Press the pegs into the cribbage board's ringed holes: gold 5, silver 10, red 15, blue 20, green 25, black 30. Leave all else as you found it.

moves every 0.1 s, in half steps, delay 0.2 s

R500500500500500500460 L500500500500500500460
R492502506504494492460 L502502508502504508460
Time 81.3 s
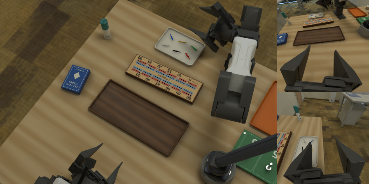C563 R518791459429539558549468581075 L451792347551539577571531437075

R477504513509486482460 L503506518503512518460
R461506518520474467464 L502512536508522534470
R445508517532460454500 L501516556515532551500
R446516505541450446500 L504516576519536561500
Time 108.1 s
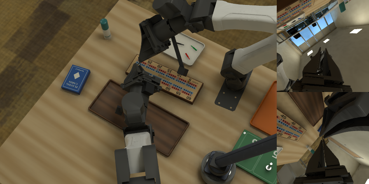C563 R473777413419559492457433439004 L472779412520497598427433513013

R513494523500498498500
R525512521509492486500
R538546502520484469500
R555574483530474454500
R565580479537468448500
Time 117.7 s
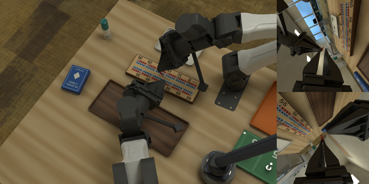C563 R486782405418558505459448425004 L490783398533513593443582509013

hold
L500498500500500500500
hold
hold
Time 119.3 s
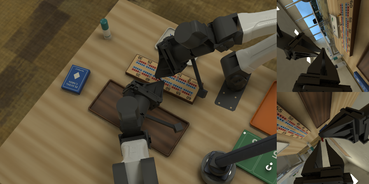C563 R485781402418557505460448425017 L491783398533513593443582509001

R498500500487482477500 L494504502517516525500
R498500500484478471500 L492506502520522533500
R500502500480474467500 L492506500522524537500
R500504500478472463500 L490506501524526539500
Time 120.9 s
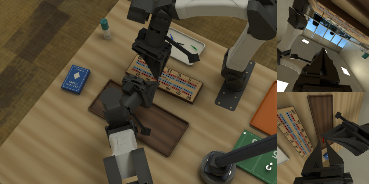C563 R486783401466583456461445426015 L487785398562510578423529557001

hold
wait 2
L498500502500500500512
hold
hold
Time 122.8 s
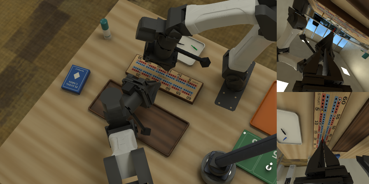C563 R493804419469595502489499401004 L487785398562510578423529557013

hold
hold
R502506504
R502508506
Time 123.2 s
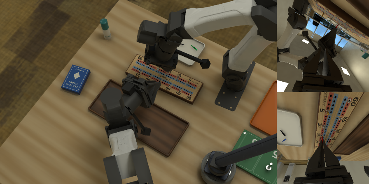C563 R493807419469595503490500401004 L487785398562510578423529557013

R502512504
R500514500
R500512500
hold
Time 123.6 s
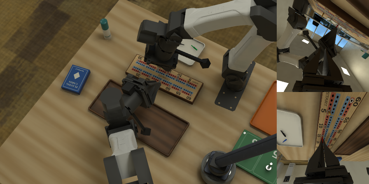C563 R493808420469595503490500401004 L487785398562510578423529557013

hold
hold
R502512500
R502518500
R502522500
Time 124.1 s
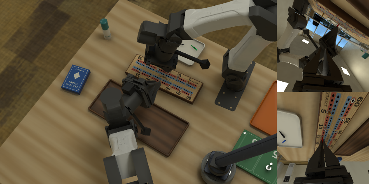C563 R493809420469595503490499401004 L487785398562510578423529557013

R502522500
hold
hold
R502514500500500498510
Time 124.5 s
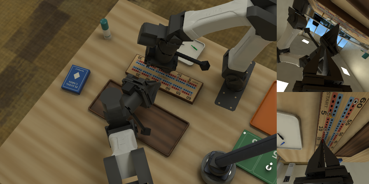C563 R493811420468595503490499401004 L487785398562510578423529557013

hold
hold
hold
R504504500 L498502502502500502500
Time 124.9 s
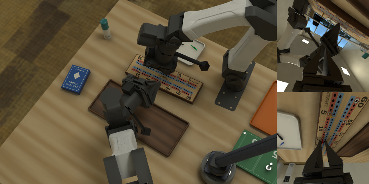C563 R493812420469595503490500401014 L487785398562510578423529557013

R502484500500502500500 L494504506511500513500
R502464506500506500500 L485506509525500523500
R496460538500534500500 L477508515540500538500
R494474572500564500500 L477508517551500551500
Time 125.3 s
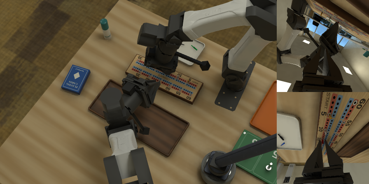C563 R493809421470595503488499401014 L486785399561508579421517559013

R499494596502588500500 L475502517559498559500
R506508604502596500500 L473494515561498563500
R516516605500596500500 L473486513561496563500
R522518605500594502500 L480480509563494563500
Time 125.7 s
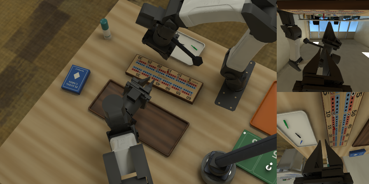C563 R493807437475595519439500420014 L481785402559500581425464555013

R525516589502580502500 L478478503563492561500
R522510567502560502500 L482476497557492557500
R514504539502534500500 L490476495546494548500
R505502518 L492482494534494536500
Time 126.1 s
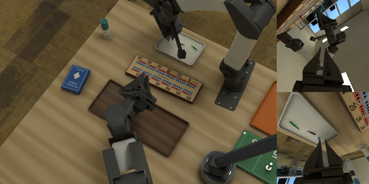C563 R498810455488595530407499464014 L477780403558491581449419527013

L498492496519496519500
L496500498
hold
hold
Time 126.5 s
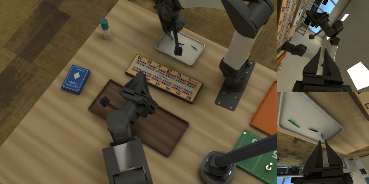C563 R499810456490595531405500469014 L476777403557487581463408512013

R502514500
R502526500
R504534500
R504530500498500498500
R504520500
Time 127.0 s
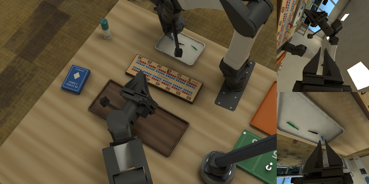C563 R499814456489595531405500469014 L476777403557487581462408512013

R502510500
hold
hold
R502504500500500500487
hold
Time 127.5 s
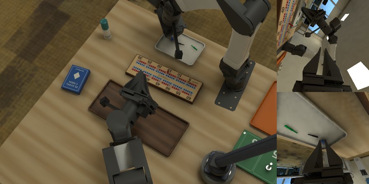C563 R499816456490595530405500469014 L476777403557487581462408512013

hold
hold
R500494498
R498472496500498502500
R489454479490488503500
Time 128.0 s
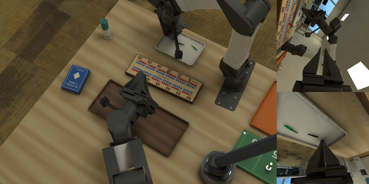C563 R499816456490595530405500469004 L476777403557487581462408512013

R471448450472470505500
R460452424458456506500
R461454408452450507500
R467450402449450509500 L498504500
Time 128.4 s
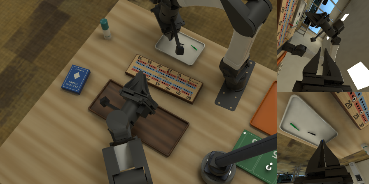C563 R494807447484598511412491453004 L477777403557487581462408512013

R471442402447452513500
R475430403447454515500
R477422403447458517500
R479416407447462519500
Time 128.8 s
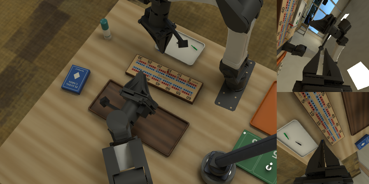C563 R489796428479593469434463435004 L476777403557487581462408512013

R479410411447466519500
R474424423455474518500
R471452436471486511500
R473480448486494505500
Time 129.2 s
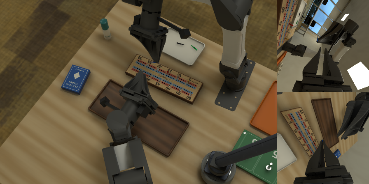C563 R484779410479573435455434440004 L476777403557487581462408512013

R478494459
R483500473
R493500486
hold
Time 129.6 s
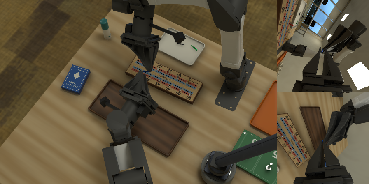C563 R479777402479569430458429443004 L476777403557487581462408512013

hold
L500502500500500500487
hold
hold
